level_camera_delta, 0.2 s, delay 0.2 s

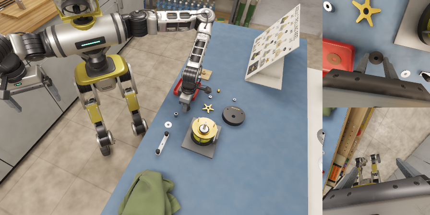R -408 485 397, 0 100 0, -93 0 -36, 110. L 108 767 590, 0 100 0, -41 0 -91, 41. Base. Camera 793, -2 79 61, 100 2 0

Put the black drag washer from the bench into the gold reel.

R500500500 L501415496500500500496 B500500500
